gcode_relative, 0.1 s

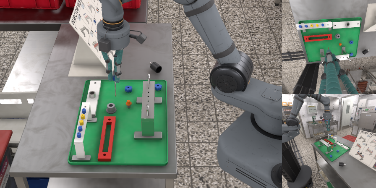R 579 138 239, 5 1 -100, 98 -20 4, 13. Camera -260 906 1090, 53 -56 -63, -74 -67 -3

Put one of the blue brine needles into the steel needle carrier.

G91 G1 X-17.5 Y-11.9 Z-2.9 A-0.3 B0.0 C0.7 S8.4
